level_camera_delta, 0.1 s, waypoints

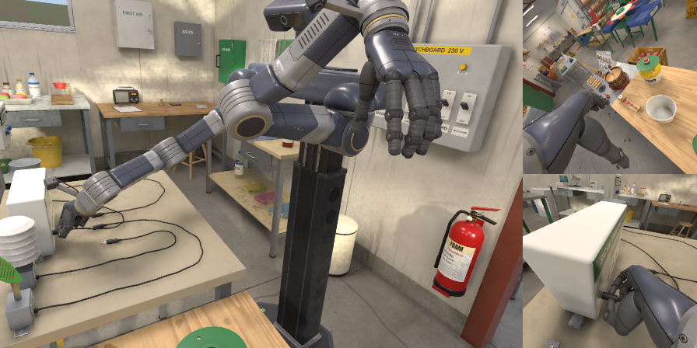R -534 515 770, -45 86 -25, -48 1 88, 0, tips 15 36 105, 18 57 108, 6 45 63, -10 43 56, -22 41 51. L 164 96 426, -2 100 -3, -15 3 99, 96, tips 15 12 123, 21 -106 124, 4 -106 125, -13 -107 122, -28 -104 102. Base. Camera 555, 2 36 93, 100 -7 0

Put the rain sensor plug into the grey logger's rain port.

R500500499501500500499t506523485i505477484m500500500r500500500l500500500 L499500499500500500500 B501500500
